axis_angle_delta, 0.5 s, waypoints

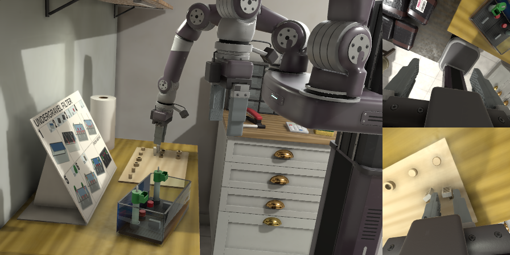R 456 -382 58, 8 -3 -100, -29 -96 0, 26. L 302 301 334, -1 0 -100, 25 -97 0, 94. Base. Camera 398 1010 519, -4 -96 -28, -100 2 9

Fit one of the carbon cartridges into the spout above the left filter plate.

right position: 0.0 -0.1 -1.7; rotation: -0.43 -0.86 0.26 0.1
left position: 0.0 0.0 0.0; rotation: -0.89 0.46 0.01 0.1
base: 0.0 0.0 0.0
